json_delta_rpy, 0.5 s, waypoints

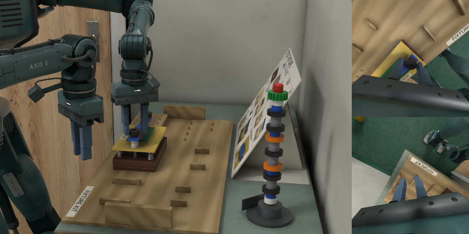R 345 -248 156, 0 1 -100, -70 71 0, 23. L 399 9 118, 0 0 -100, -86 -50 0, 35. Base. Camera 668 -1206 557, -13 94 -31, 99 14 1

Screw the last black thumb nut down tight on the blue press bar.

{"right": {"position": {"x": 0.0, "y": -0.2, "z": -0.1}}, "left": {"position": {"x": -1.0, "y": -0.3, "z": -1.1}, "rotation": {"roll": 0.0, "pitch": 0.0, "yaw": 0.2}}, "base": {"forward": -0.3, "left": 0.2, "turn_left": 0.0}}
